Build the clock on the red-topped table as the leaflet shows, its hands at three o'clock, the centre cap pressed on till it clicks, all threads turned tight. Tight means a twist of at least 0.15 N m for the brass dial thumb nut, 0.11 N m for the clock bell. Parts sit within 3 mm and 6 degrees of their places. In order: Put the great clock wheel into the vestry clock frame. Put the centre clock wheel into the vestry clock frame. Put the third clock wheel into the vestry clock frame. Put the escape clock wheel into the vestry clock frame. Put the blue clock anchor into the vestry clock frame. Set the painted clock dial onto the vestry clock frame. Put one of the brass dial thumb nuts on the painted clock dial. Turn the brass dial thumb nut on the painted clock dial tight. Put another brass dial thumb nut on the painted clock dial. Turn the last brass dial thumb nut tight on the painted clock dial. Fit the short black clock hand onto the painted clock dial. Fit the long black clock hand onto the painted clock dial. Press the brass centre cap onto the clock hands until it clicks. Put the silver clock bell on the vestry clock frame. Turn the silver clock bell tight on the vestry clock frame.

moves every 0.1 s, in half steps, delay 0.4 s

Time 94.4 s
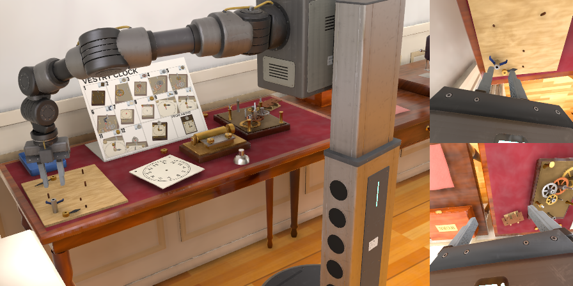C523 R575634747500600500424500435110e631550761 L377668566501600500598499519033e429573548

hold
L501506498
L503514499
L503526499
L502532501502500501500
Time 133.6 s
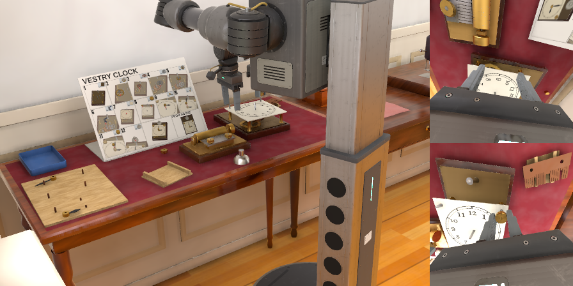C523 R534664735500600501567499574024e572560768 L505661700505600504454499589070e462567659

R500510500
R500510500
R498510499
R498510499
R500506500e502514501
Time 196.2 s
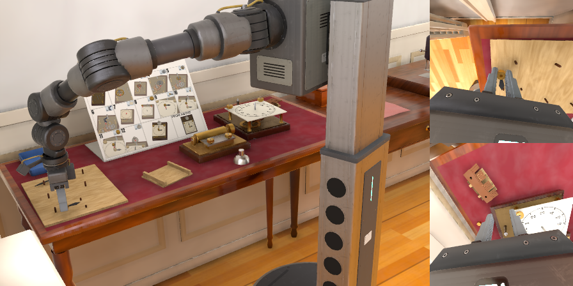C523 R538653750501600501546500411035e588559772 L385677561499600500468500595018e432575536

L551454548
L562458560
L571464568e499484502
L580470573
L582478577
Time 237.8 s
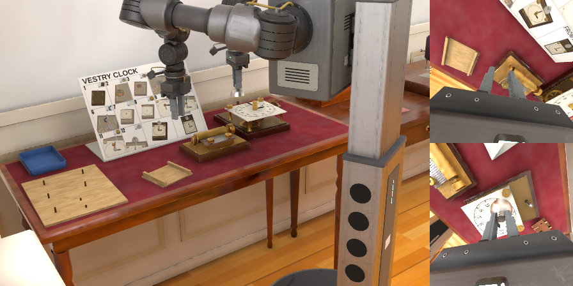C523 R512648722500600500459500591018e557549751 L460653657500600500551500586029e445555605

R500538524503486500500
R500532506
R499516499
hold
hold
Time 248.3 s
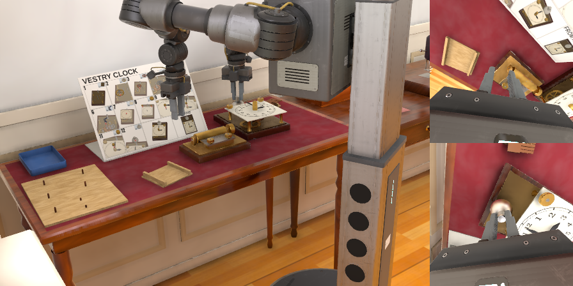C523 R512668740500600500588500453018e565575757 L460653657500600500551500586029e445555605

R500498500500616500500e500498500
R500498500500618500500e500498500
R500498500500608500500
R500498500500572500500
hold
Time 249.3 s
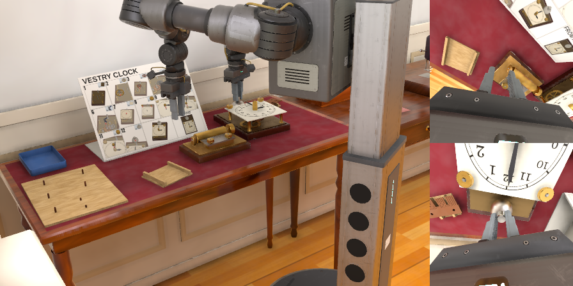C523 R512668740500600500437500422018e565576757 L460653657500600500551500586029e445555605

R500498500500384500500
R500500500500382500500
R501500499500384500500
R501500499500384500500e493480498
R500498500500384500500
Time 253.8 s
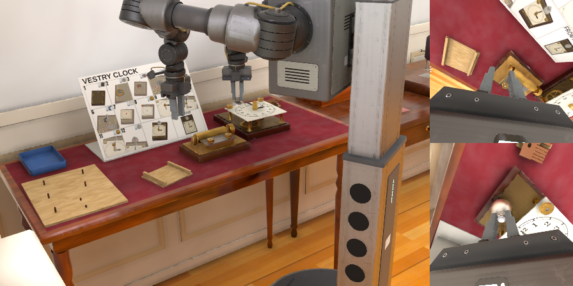C523 R512668740500600500593500464018e565575757 L460653657500600500551500586029e445555605

R500498500500616500500
R500498500499618501500e497498500
R500498500499618501500
R500498500500602500510e503498500
R500498500500524500508
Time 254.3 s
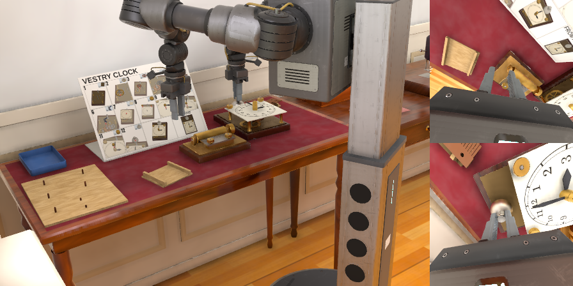C523 R512668740500600500516500401018e565575757 L460653657500600500551500586029e445555604

R499498499500440500500
R499500499500394500500
R500500500500384500500e496480498
R503500500500384500500
R500500500500382500500
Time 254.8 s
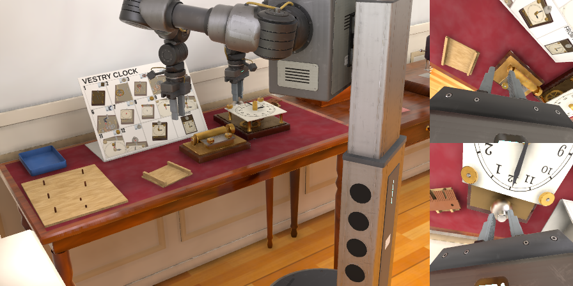C523 R512668740500600500449500414028e565575757 L460653657500600500551500586029e445555605

R501500499500384500500
R500500500500384500500e490476495
R500498500501384499500
R500498500501382499500
R499500499500382500500
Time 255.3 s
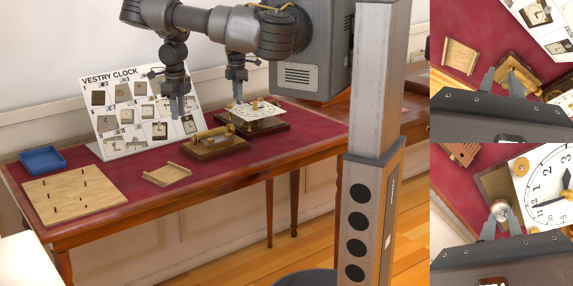C523 R512668740500600500554500416026e563570757 L460653657500600500551500586029e445555605

R500500500500384500500e495482497
R501500501500382500500
R500500500500382500500
R499498499500384500500e500492500
R501498499500384500500
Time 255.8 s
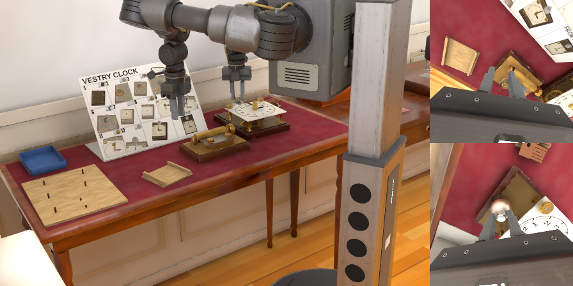C523 R512668740500600500600500503026e561565756 L460653657500600500551500586029e445555605

R500500500500382500500e501500501
R500500500500384500500
R500500500500384500500e501504501
R500500500501384501500
R500500500501382501500e505502503
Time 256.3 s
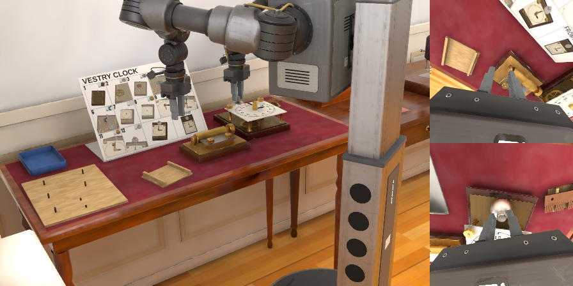C523 R512668740500600500547500588026e560563755 L460653657500600500551500586029e445555605

R500500500500384500500e500502500
R501500499501384499500e500502500
R500500500501384499500e500506500
R500500500500382500500
R500498500500390500500
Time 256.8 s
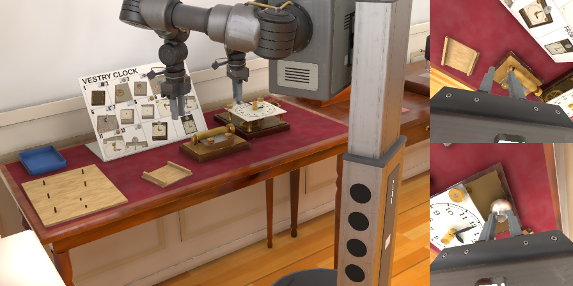C523 R512668740499600500448499585026e560563755 L460653657500600500551500586029e445555605

R500498500500428500500
hold
hold
hold
R500500500500544500474
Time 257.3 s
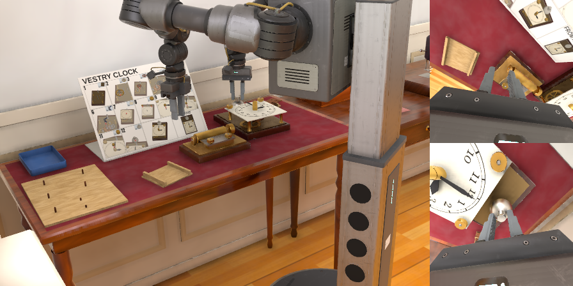C523 R512668740499600500400499503026e560562755 L460653657500600500551500586029e445555605

R501500499500588500500
R501500499500610500500
R500500500500610500500
R500500500499612501500e510516505
R500500500499612501500
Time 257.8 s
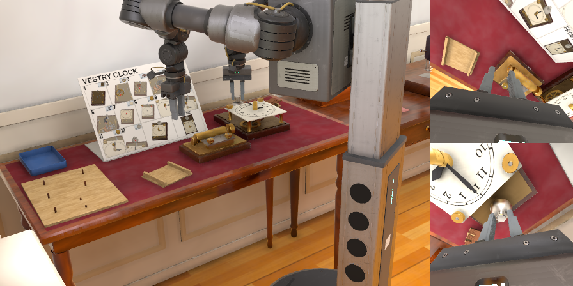C523 R512668740500600500402500518018e560563755 L460653657500600500551500586029e445555605

R500500500500612500500
R500500500500612500500
R500500500500614500500
R500500500500612500500e504514502
R500500500500612500500
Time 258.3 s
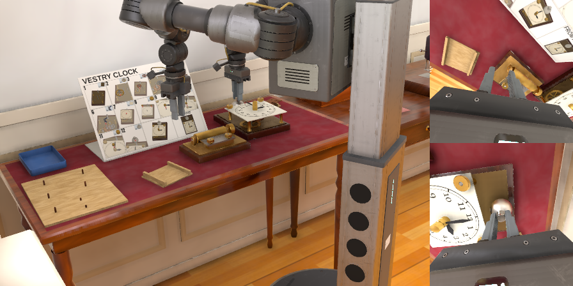C523 R512668740500600500461500592018e563568757 L460653657500600500551500586029e445555605

R500500500499610501500
R500500500499610501500
R500500500500610500500
R500500500500612500500e500508500
R500500500500614500500e503494500
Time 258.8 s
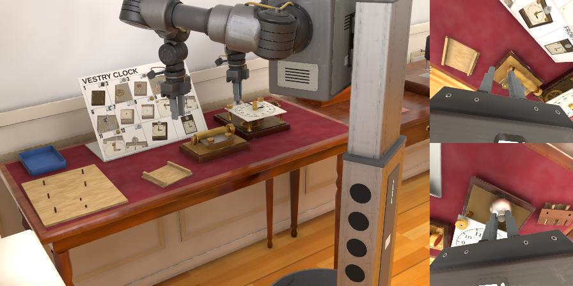C523 R512668740500600500548500588018e564572757 L460653657500600500551500586029e445555605

R500500500500610500500
R500500500500610500500e500502500
R500498500500612500500e500496500
R500498500500612500500e500496500
R500498500501610501500e500500500
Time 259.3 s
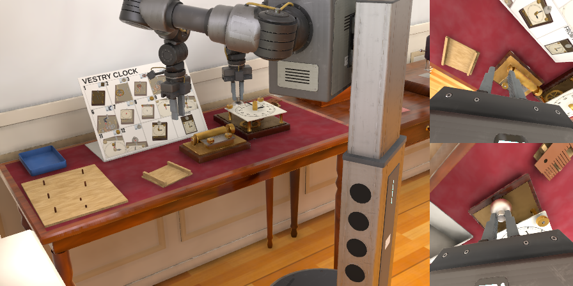C523 R512668740500600500600500498018e565575757 L460653657500600500551500586029e445555605

R500498500501612501500e500494500
R500498500499612501500
R500498500499606501500e504506502
R500500500500486500500 L500500500
hold
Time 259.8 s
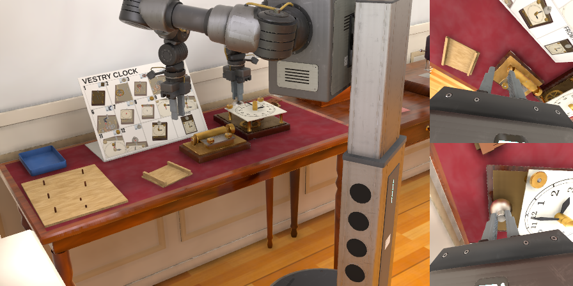C523 R512668740500600500561500421018e565575757 L460653657500600500551500586029e445555605

hold
hold
hold
R500500500500508500500
R500500500500518500500
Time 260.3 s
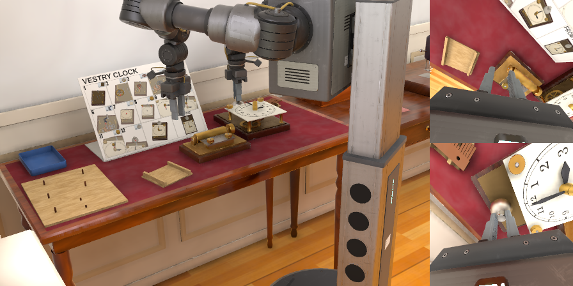C523 R512668740500600500532500405018e565574757 L460654657500600500551500586029e445555605

R500500500500526500500
R500500500500526500500
hold
hold
hold
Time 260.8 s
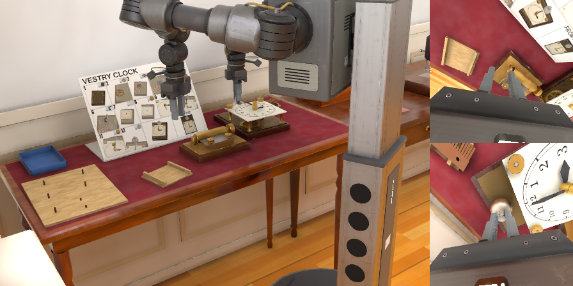C523 R512668740500600500522500402018e565575757 L460654657500600500551500586029e445555605

hold
hold
R500500500500502500510
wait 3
R501494499
R501486499e499486501
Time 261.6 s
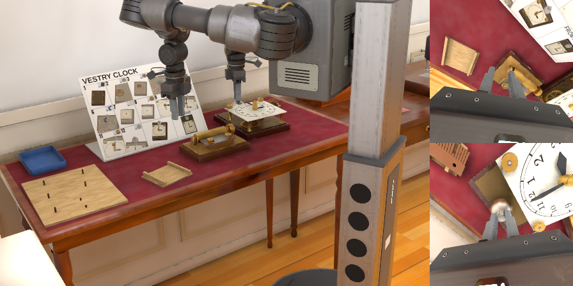C523 R512668740500600500516500401023e565575757 L460654657500600500551500586029e445555605

R500468500500500500540e501470501
R500448500500500500540e501448501
R499428499500500500538e497424497
R501414499e500412494
R500406500e505414493
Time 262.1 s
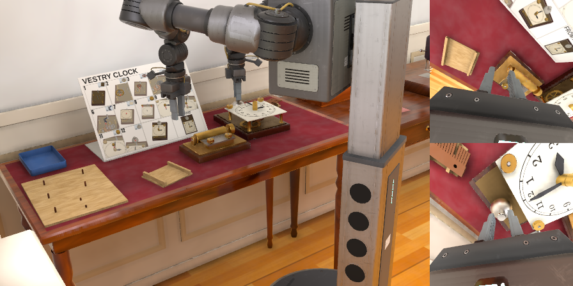C523 R512665740500600500515500401042e565572758 L460654657500600500551500586029e445555605

R501418499e505426490
R501438499e506444492
R500458500
R500476500
hold
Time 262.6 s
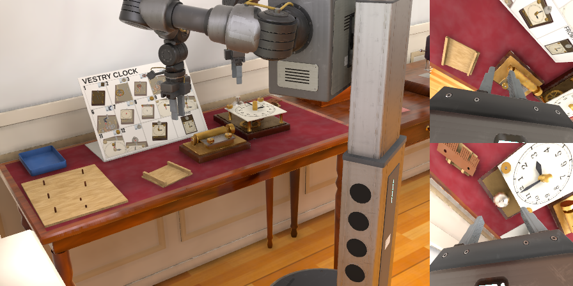C523 R512644740499600500515500401080e566552757 L460653657500600500551500586029e445555605

hold
hold
hold
hold
hold
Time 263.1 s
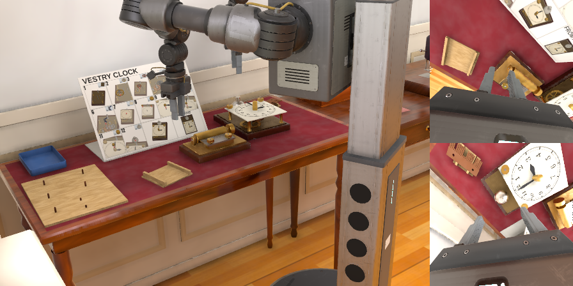C523 R512638740500600500515500401080e567548756 L460654657500600500551500586029e445555605

hold
hold
hold
hold
hold
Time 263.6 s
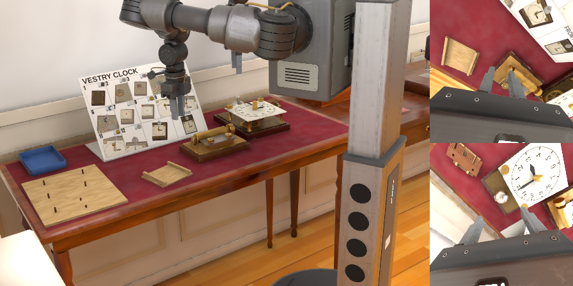C523 R512638740500600500515500401080e567548756 L460654657500600500551500586029e445555605

hold
hold
hold
hold
hold
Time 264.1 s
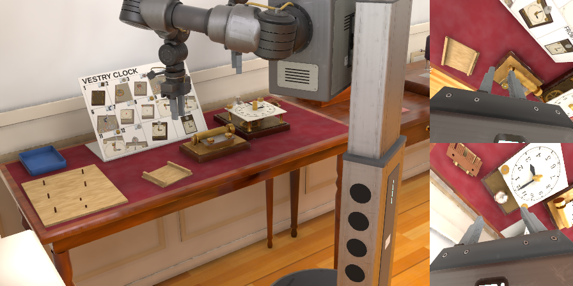C523 R512638740500600500515500401080e567548756 L460654657500600500551500586029e445555605

done
